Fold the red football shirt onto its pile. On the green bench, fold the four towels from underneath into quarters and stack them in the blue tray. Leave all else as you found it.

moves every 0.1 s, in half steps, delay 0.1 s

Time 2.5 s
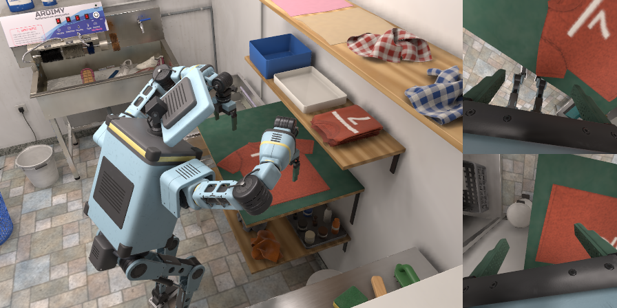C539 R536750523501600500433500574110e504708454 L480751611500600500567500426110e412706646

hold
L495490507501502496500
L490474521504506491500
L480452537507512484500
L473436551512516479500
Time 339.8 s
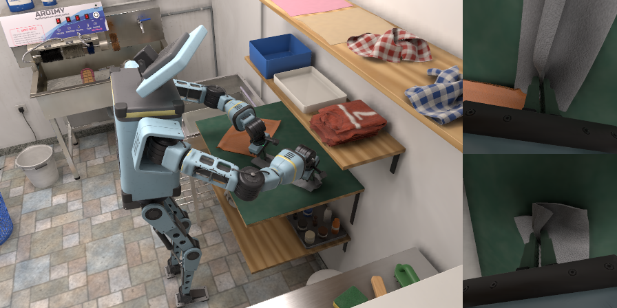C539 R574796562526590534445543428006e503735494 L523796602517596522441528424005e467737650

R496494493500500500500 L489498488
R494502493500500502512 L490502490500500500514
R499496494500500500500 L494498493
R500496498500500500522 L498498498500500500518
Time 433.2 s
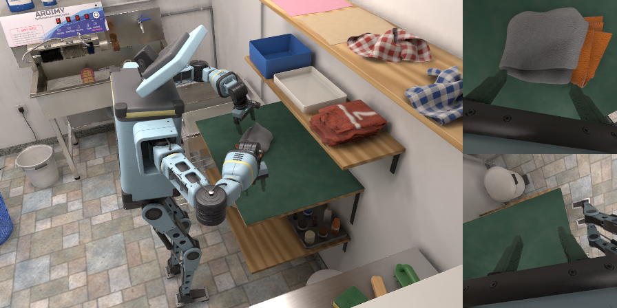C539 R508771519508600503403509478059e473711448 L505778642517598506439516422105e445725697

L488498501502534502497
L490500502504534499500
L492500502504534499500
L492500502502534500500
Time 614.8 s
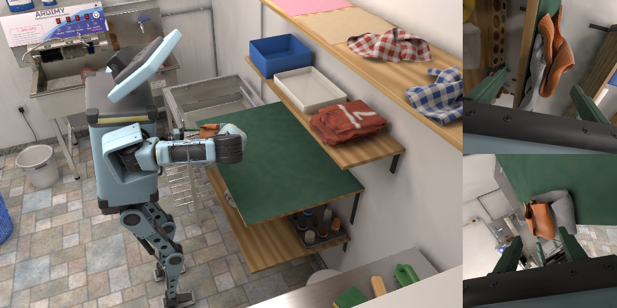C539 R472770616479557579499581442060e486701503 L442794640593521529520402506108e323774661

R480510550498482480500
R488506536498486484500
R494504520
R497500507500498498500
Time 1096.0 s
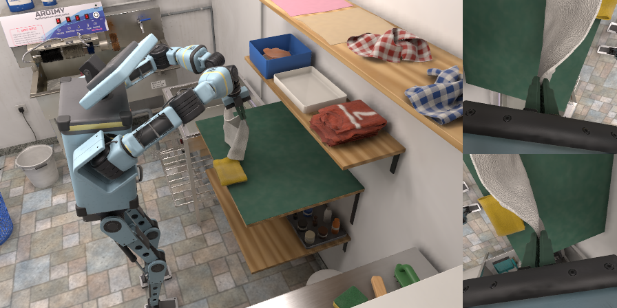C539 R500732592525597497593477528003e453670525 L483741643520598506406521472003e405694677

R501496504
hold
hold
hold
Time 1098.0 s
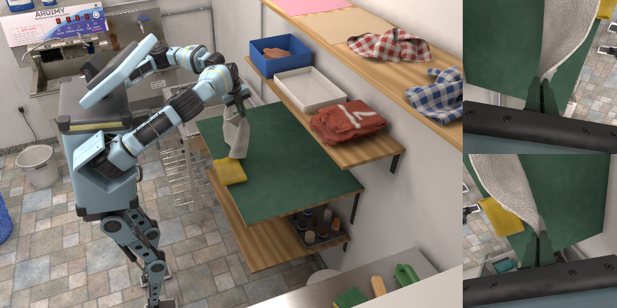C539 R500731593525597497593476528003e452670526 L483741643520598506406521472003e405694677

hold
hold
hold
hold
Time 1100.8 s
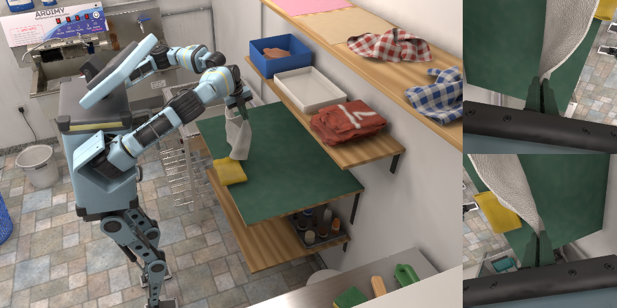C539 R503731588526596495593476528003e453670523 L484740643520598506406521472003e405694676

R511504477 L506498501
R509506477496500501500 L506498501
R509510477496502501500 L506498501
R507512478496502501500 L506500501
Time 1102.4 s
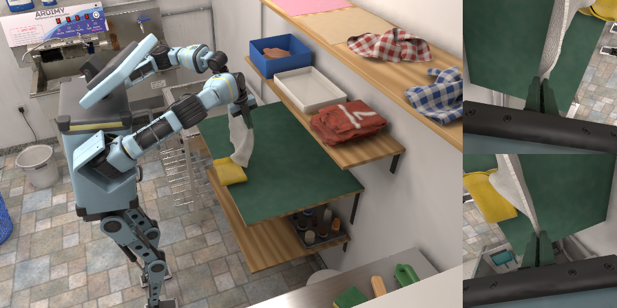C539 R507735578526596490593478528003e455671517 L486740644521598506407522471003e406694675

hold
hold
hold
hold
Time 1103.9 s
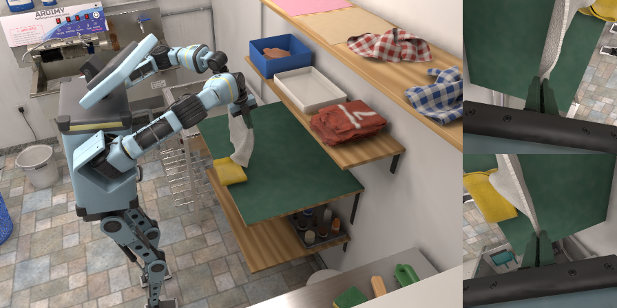C539 R507735578526596490593478528003e455671517 L486740644521598507407522471003e406694675

R519506504496500493500 L513504503501502496500
R526506504496498491500 L515504505501502496500
R528506504495498489500 L517506502503500493500
R528504504495500487500 L517506502503500493500
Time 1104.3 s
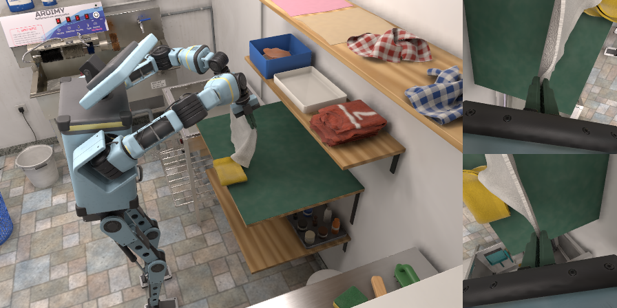C539 R511736579532594487592473530003e455672520 L489740644524597507407525472003e407694674

R526506504495500489500e496504526 L517506502503500493500e503496497
R526506506493500489500 L517504504503500493500
R526506506495500489500 L517504504501502494500
R526508506495498489500e504518516 L517504504501502494500
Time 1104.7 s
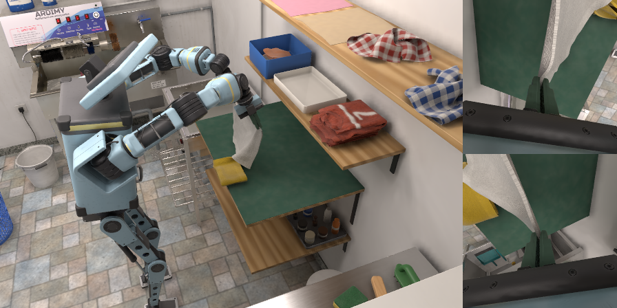C539 R517738580539590483589467531003e454674525 L493742645529595509409530472003e408694673

R526510506496498491500e507526513 L517504504503500493500
R525510509496500491500e505526515 L517506504503500493500
R524510507498500490500e502520518 L517506504503500493500
R522512507498500490500e500518518 L515506505503500493500
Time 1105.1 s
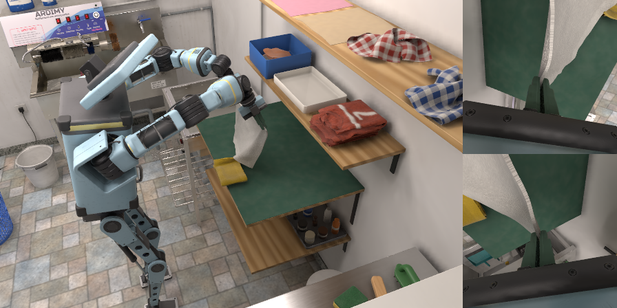C539 R523740582545587481587462532003e455678529 L497743646533594510410535473003e409695673

R520506506498500492500e498512517 L513500503
R513510505497500495500e499514515 L509506502502500498500
R509504502 L506502501
hold
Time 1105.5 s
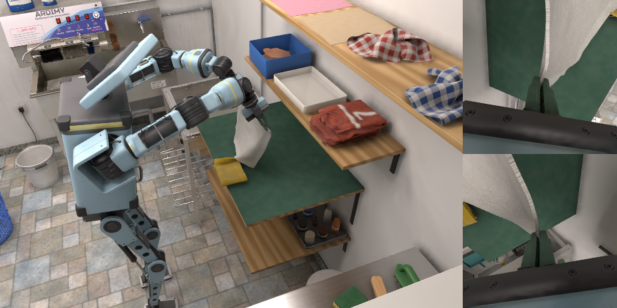C539 R526742583549584479585459533003e455682532 L499744647536593511411537473003e409696672

hold
hold
hold
hold
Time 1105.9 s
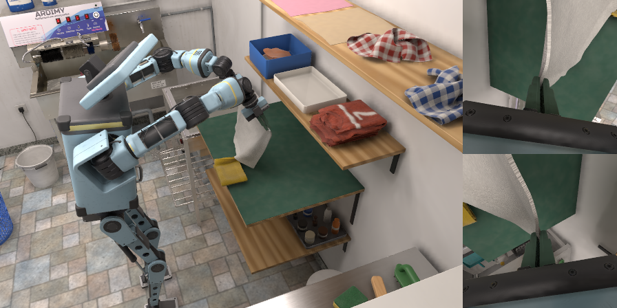C539 R526742583549584479585458533003e455682532 L499743646536593511411538473003e409696672

R502500500
hold
hold
hold
hold
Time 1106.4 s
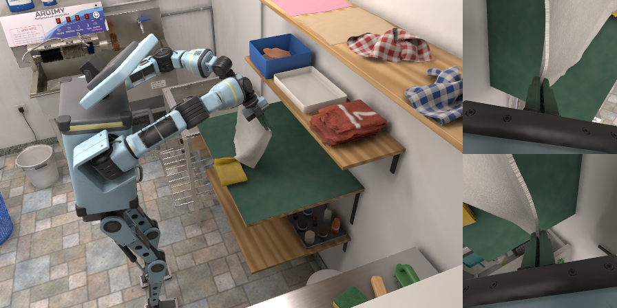C539 R527742583549584479585458533003e455682532 L499744646536593511411538473003e409696672

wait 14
R487498499501500504500 L492496500498500502500
R475498497499502506500 L482494500497500505500
R469496499497502507500 L477490499497500507500
R469498499498504509500 L475492499500500508500
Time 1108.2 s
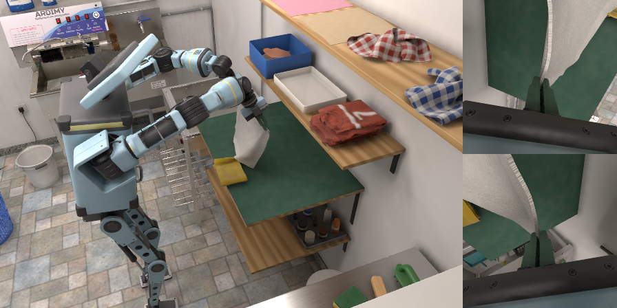C539 R524741583547586479586460532003e455681531 L498743646534593510411536473003e409696673

R471498498498504509500 L478492501500500508500
R470498496498502509500 L478494501497500507500
R467498497498502509500 L475496497497500507500
R464500496498504511500 L470498496498500509500
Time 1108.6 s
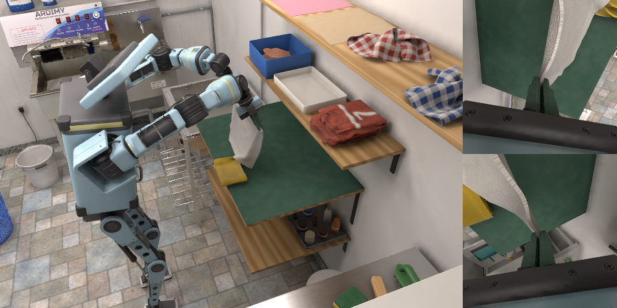C539 R517741582541588477589466531003e455679531 L493741646529595509409530472003e407695674

R462502494498502511500 L470500496496502511500
R464500494498502511500 L470502496496502511500
R464500494498504511500 L472502496498500509500
R464502494498504511500 L470502496498500509500
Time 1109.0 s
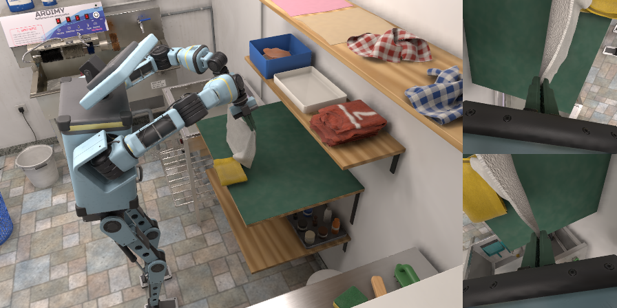C539 R509741581535590475592473530003e455676528 L486741646522597506407523472003e405695676

R465504491498502509500 L470506494498500509500
R465506491500500508500 L472510494498500509500e492496508
R465508491500500510500 L474512494497500507500
R467508491500500510500 L472510494497500507500
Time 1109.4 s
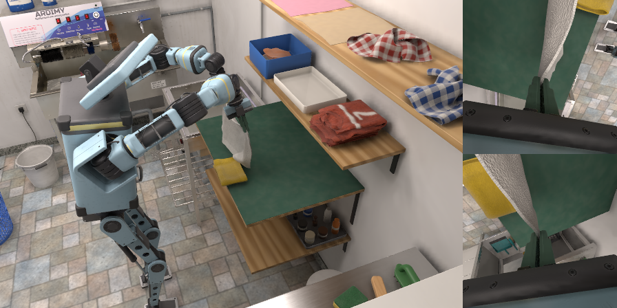C539 R502742580528592474594479529003e455675526 L480743645517598505406517471003e404694678

R467508491500498508500e499488486 L472510492497500507500
R467508491502500508500 L472512492497500507500
R469510491502500510500 L474514494499500506500
R474514492502500508500 L476514493499500506500
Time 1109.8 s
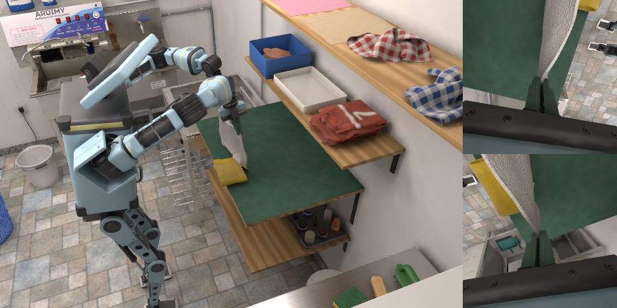C539 R495743578523594474595485529003e455673522 L474745643512599503405513471003e401695681

R476516493500500508500 L476516493499500506500
R475516491500500508500 L476518493497500505500
R474516492502500508500 L476518493497500505500
R475514491502500508500 L476516493499500504500
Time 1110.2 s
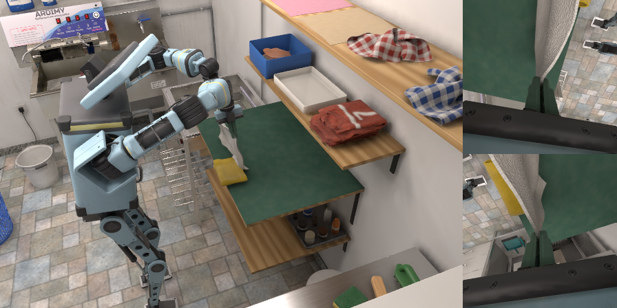C539 R489746576517595475595490529003e456673519 L469748641509600503405509471003e400697682

R487508495 L485508495499500504500
R495504497
L500500500
hold
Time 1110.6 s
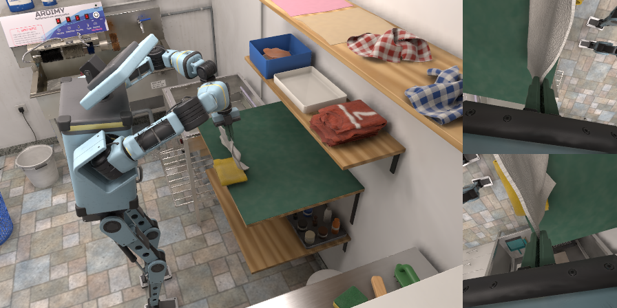C539 R486748575514596476595493529003e457673517 L466750641507600502405507471003e399698684

hold
hold
hold
hold
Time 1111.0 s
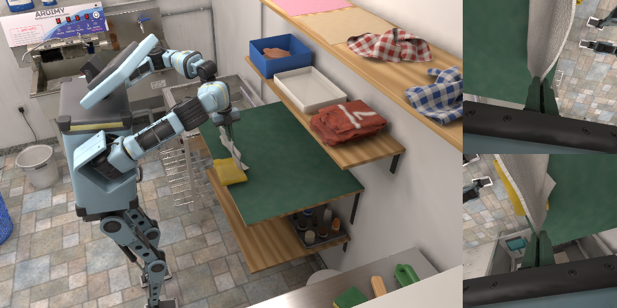C539 R486748575514596476596493529003e457673517 L466751640506600502405507471003e399698683

hold
hold
hold
hold
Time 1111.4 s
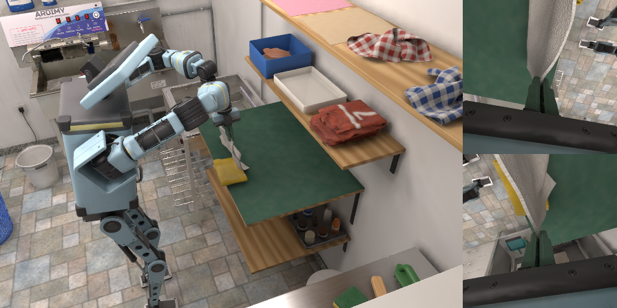C539 R486748575514596476596493529003e457673517 L466751640506600502405507471003e399698683

hold
hold
hold
R504496501 L509492502502500498500
R509494502500500498500 L517482502
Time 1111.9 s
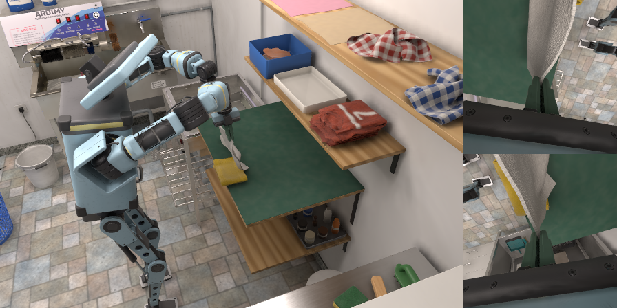C539 R486748575514596476595493529003e457673517 L466750641507600502405507471003e399698683

R511492502 L519476502502500498500
R511494502502500498500 L519478502502500498500
R511494502502500498500 L519478504501500496500
R511492502 L517478504
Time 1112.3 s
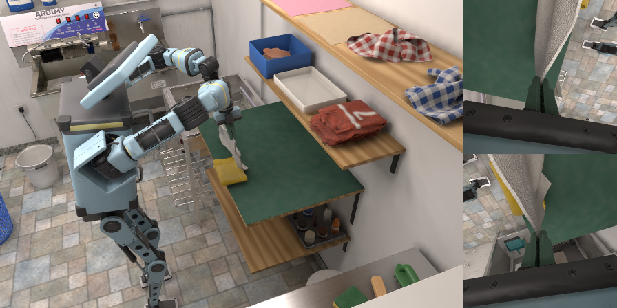C539 R488747575516596476595491529003e456673518 L470746641509600503405510471003e400696682

R511492502500500498500 L517478504502500498500e504484491
R511492502 L519480502502500498500e506484490
R513492501502500498500 L523482503501500496500e506490490
R513492501502500498500 L524490505501500496500e508496490
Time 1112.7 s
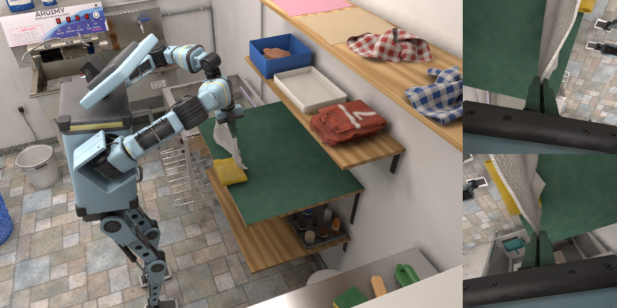C539 R490745576517596476595490529003e456673518 L474741642512599504405512471003e402693680

R515488503 L526486504501500494500
R513490503500500498500 L526490504503500493500
R513492503 L526492504
R515488503502500498500 L526490504503500495500
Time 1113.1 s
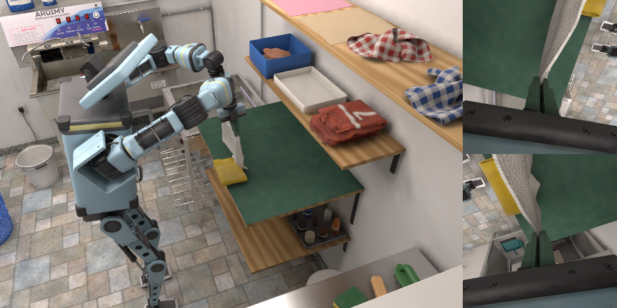C539 R493743576519595477595488529003e456673519 L480739643516599505406517471003e404692678

R513490501502500498500 L526488504503500493500
R513490501 L524490505501500494500
R509494502 L515494503501500496500
R502498502
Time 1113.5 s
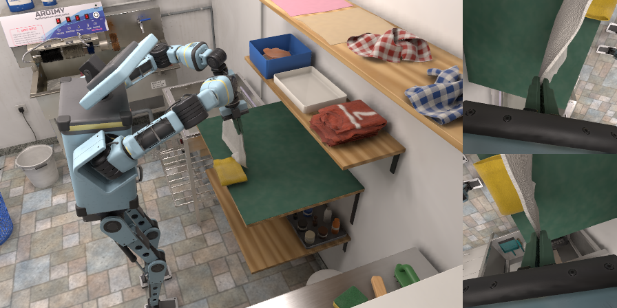C539 R496741576520595477595487529003e456673519 L485737644519598506406520471003e406692675

hold
hold
hold
hold
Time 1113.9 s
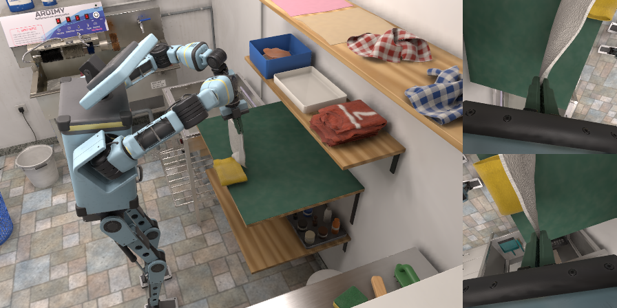C539 R496741577520595477595487529003e456673520 L485737644520598506407521471003e406692675

hold
hold
hold
hold
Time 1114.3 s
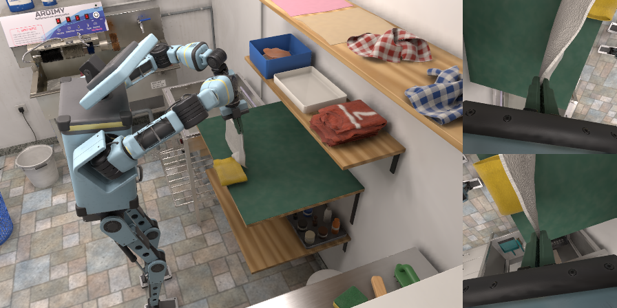C539 R496741577520595477595487529003e456673520 L485737644520598506407521471003e406692675

hold
hold
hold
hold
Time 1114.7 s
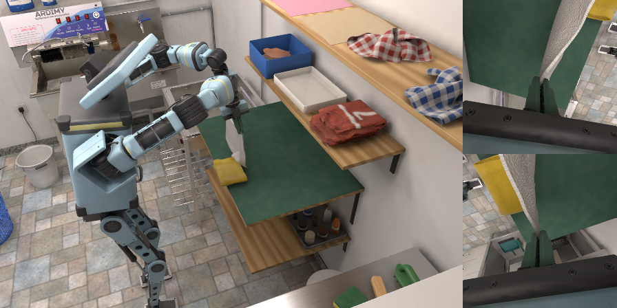C539 R496741577520595477595487529003e456673520 L485737644520598506407521471003e406692675

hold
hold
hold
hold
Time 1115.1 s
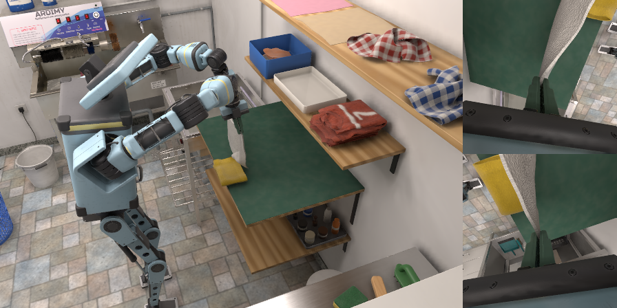C539 R496741577520595477595487529003e456673520 L485737644520598506407521471003e406692675

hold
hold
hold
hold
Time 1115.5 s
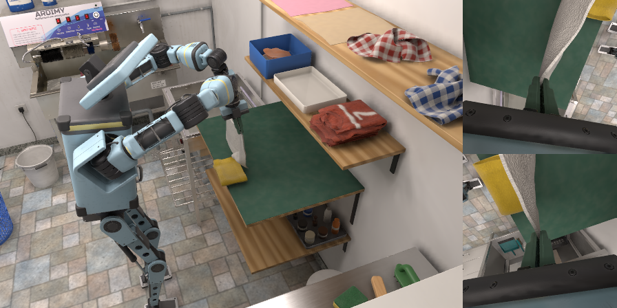C539 R496741577520595477595487529003e456673520 L485737644520598506407521471003e406692675

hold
R496500499 L487502497498500502500
R491500498 L476504493497500505500
R489500496500500502500 L470506492497500507500
